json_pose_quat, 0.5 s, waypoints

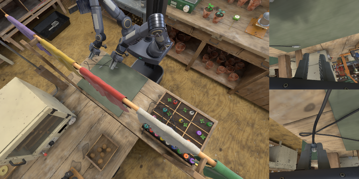R 477 -294 75, 62 -30 -72, 36 93 -7, 11. L 472 -27 137, 79 -9 -61, 31 91 26, 19. Base. Camera 785 496 1018, -28 -26 -92, -59 81 -5
{"right": {"position": [0.477, -0.294, 0.075], "rotation": [0.358, 0.160, 0.914, -0.101], "gripper": 0.011}, "left": {"position": [0.472, -0.027, 0.137], "rotation": [0.441, 0.201, 0.873, 0.049], "gripper": 0.019}, "base": [0.000, 0.000, 0.000]}

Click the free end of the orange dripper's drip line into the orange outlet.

{"right": {"position": [0.408, -0.438, 0.110], "rotation": [0.357, 0.295, 0.862, -0.209], "gripper": 0.000}, "left": {"position": [0.455, -0.157, 0.097], "rotation": [0.365, 0.180, 0.912, -0.050]}}
